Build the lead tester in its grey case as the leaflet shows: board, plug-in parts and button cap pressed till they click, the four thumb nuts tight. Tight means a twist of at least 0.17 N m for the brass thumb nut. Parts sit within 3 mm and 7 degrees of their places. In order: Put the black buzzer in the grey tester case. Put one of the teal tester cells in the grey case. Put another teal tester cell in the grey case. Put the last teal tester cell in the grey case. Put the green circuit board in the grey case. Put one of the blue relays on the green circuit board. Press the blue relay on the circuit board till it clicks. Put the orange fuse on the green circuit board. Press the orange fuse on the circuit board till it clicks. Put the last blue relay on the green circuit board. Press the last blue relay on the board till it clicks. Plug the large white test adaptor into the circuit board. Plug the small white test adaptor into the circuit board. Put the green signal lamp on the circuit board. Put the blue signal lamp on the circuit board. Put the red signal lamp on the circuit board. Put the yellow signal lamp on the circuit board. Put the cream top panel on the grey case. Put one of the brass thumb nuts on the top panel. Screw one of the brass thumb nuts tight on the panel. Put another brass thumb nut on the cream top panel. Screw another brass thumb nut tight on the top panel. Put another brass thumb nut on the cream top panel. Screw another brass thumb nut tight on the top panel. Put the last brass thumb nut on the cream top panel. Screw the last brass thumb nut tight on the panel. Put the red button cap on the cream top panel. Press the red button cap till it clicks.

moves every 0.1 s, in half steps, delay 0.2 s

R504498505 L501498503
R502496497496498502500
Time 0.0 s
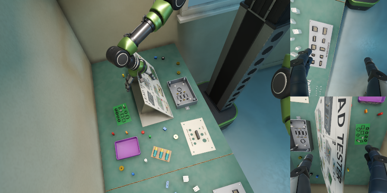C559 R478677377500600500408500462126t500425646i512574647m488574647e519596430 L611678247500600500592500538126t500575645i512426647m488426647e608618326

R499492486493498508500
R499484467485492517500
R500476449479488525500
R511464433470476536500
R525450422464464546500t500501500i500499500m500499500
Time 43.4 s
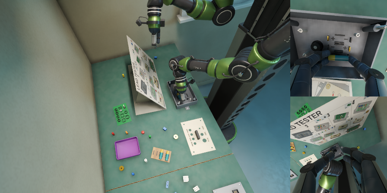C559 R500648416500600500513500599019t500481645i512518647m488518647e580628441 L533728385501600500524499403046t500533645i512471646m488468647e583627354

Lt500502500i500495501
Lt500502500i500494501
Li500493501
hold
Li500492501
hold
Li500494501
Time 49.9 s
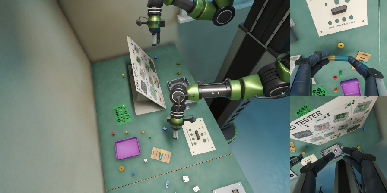C559 R500648416500600500513500599019t500481645i512518647m488518647e580628441 L522709331499600498493498400043t500530645i512471646m488469646e605630337

L566500661501472498500
L566500661503474499500
L566502661504476500500
L566510661509480505500
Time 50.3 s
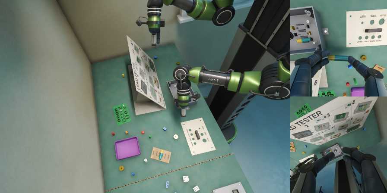C559 R500648416500600500513499599019t500481645i512518647m488518647e580628441 L533709359499600498510498401043t500530645i512471646m488469646e603630337

L562524652510484506500
L546552611504486500500
L528576567495486493500
L511576529
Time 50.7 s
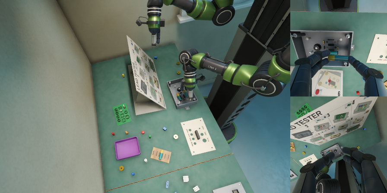C559 R500648416500600500513500599019t500481645i512518647m488518647e580628441 L543713384496600501520502402043t500530645i512471646m488469646e598630342

L505560512497494494500
L502532501
hold
hold
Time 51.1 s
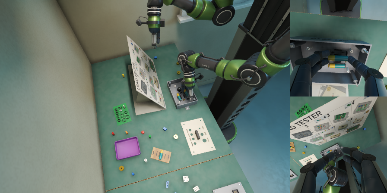C559 R499648416500600500513500599019t500481645i512518647m488518647e580628441 L544724388500600498525498403043t500530645i512471646m488469646e591628350

L503500499
hold
hold
hold
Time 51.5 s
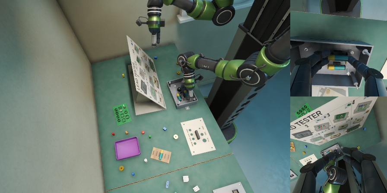C559 R500648416500600500513500599019t500481645i512518647m488518647e580628441 L544725388500600498525498403043t500530645i512471646m488469646e591628350

hold
hold
L502502501500502500500
L502504501
L502508501
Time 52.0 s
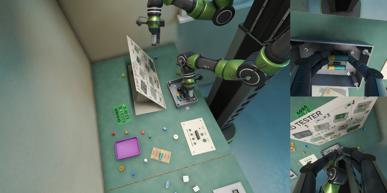C559 R500648416500600500513500599019t500481645i512518647m488518647e580628441 L544725388500600498525498403043t500530645i512471646m488469646e591628350

L500512500
L501514498
L501514498
L503510499
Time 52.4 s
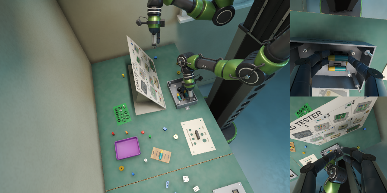C559 R500648416500600500513500599019t500481645i512518647m488518647e580628441 L544727388500600498524498403043t500530645i512471646m488469646e590628351

hold
hold
hold
Lt500497499i500501500m500502500
Lt500501500i500501500m500501500
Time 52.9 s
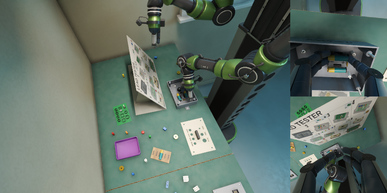C559 R500648416500600500513500599019t500481645i512518647m488518647e580628441 L544727388500600498524498403043t500531645i512471646m488469646e589628352

Lt500502500i500498500m500498500
Lt500503500i500497500m500497500
Lt500503500i500496500m500496500
Li500496500
Li500496500m500497500
hold
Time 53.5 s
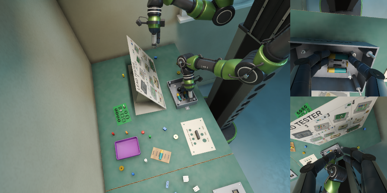C559 R500648416500600500513500599019t500481645i512518647m488518647e580628441 L544728388500600498524498403049t500534645i512470646m488467646e589628352

hold
hold
L503474499i500500501m500501500
L502444497502502501500
L495406485508508507500
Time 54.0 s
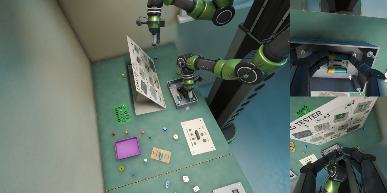C559 R500648416500600500513500599019t500481645i512518647m488518647e580628441 L544728388500600498524498403052t500535645i512466646m488465646e590628351

L488386465514514513500t500501500i500499500
L473386431511518513500
L457398399503520506500
L443414379494518499500
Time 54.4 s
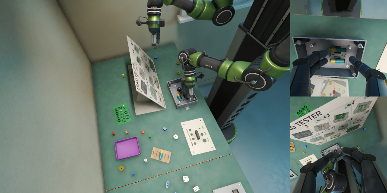C559 R499648416500600500513500599019t500481645i512518647m488518647e580628441 L542712385496600503519504402052t500535645i512466647m488465646e600630340

L438424369490516494500
L434430367489516491500
L435432365491518492500
L435430365493522496500
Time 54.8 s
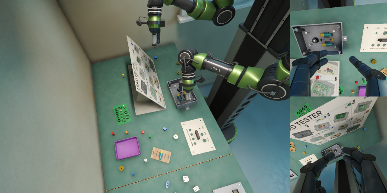C559 R500648416500600500513500599019t500481645i512518647m488518647e580628441 L533697365497600502508502400053t500536645i512465647m488465646e605630336

L437430361496524500500
L437430361497526501500
L437430361499526502500
L436430363499526502500
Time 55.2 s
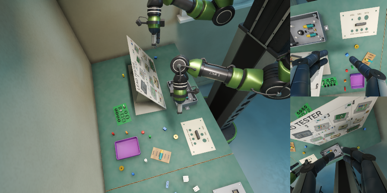C559 R500648416500600500513500599019t500481645i512518647m488518647e580628441 L521686342501600500495500400053t500536645i512465647m488465646e605630337

L436430363499524502500
L436430363496522502500
L439432367496520502500
L450442387496516502500
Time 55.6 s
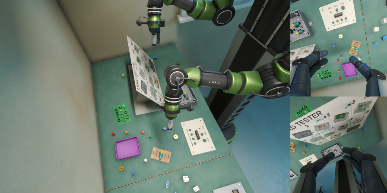C559 R500648416500600500513500599019t500481645i512518647m488518647e580628441 L510674319501600501481501402053t500536645i512465647m488465646e597630337

L463456413497512501500
L479474448
L491486476
L499494495499500502500
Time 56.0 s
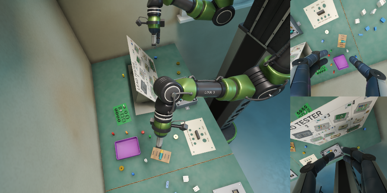C559 R499648416500600500513500599019t500481645i512518647m488518647e580628441 L501665300500600500472500404053t500536645i512465647m488465646e588629334

hold
hold
hold
R502504501 L502504501
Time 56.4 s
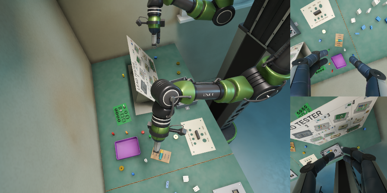C559 R500648416500600500513500599019t500481645i512518647m488518647e580628441 L501664299500600500471500404053t500536645i512465647m488465646e588629334

R502514501e498514499 L502514501e498514499
R502526501e498528499 L502526501e498528499
R503538499e497544501 L502538501e498544499
R503548499e500550500 L502548501e498550499
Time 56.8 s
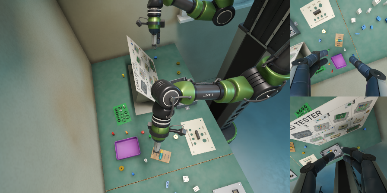C559 R500650416500600500513500599019t500481645i512518647m488518647e580630441 L501666299500600500471500404053t500536645i512465647m488465646e588631334

R502560501e502552501 L502558501e500552500
R502564501e504552500 L503562499e502552501
R502560501e503552499 L503558499e500552500
R503554499e500552500 L503554499e500552500
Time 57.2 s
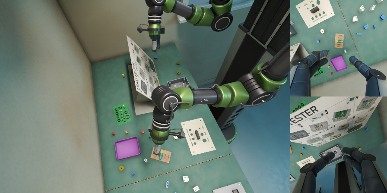C559 R500660416500600500513499599019t500481645i512518647m488518647e580638441 L500676299500600500471500404053t500536645i512465647m488465646e588639334

R502550501e500552500 L502552501e498552499
R502548501e497552501 L502550501e498552499
R502550501e498552499 L502550501e498552499
R502552501e500552500 L502552501e498552499
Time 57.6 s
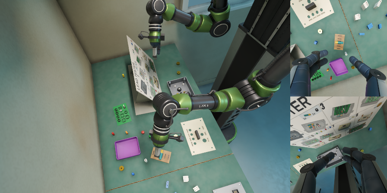C559 R500669416500600500513500599019t500481645i512518647m488518647e581647441 L501685299500600500471500404053t500536645i512465647m488465646e588648334

R502550501e500552500 L502550501e498552499
R502552501e500552500 L502552501e500552500
R503548499e497552501 L502548501e498552499
R503550499e497552501 L502550501e498552499
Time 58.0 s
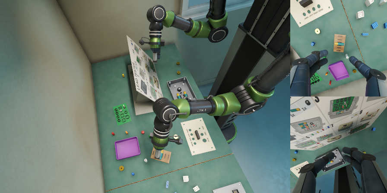C559 R500678416500600500513500599019t500481645i512518647m488518647e581656441 L501694299500600500471500404053t500536645i512465647m488465646e588657334

R503550499e498552499 L503550499e498552499
R502552501e498552499 L503550499e498552499
R502550501e498552499 L503550499e498552499
R502550501e498552499 L502550501e498552499
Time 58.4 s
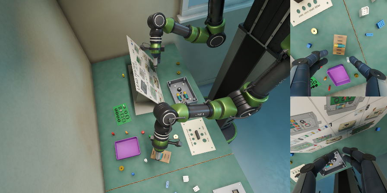C559 R500687416500600500513500599019t500481645i512518647m488518647e581665441 L501703299500600500471500404053t500536645i512465647m488465646e588666334

R502552501e500552500 L502552501e498552499
R502552501e498552499 L502550501e498552499
R502552501e500552500 L502550501e498552499
R502546501e496552500 L502546501e498552499
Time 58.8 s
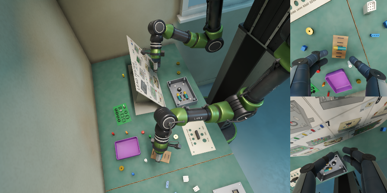C559 R500696416500600500513500599019t500481645i512518647m488518647e581674441 L501712299500600500471500404053t500536645i512465647m488465646e588675334

R502538501e493554500 L502538501e496552500
R502526501e493542500 L502526501e496540500
L502514501
R503504499
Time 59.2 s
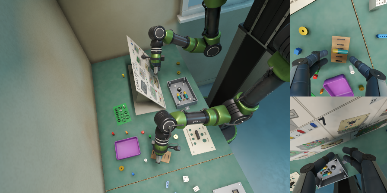C559 R500703416500600500513500599019t500481645i512518647m488518647e580683441 L501719299500600500472500404053t500536645i512465647m488465646e588684334

hold
R503502499
hold
hold
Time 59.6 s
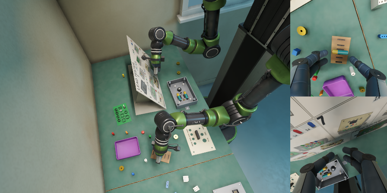C559 R500704416500600500513500599019t500481645i512518647m488518647e580684441 L501720299500600500471500404053t500536645i512465647m488465646e588685334

L500504493500502500500
L498508487500504500500
L498508487
hold
hold
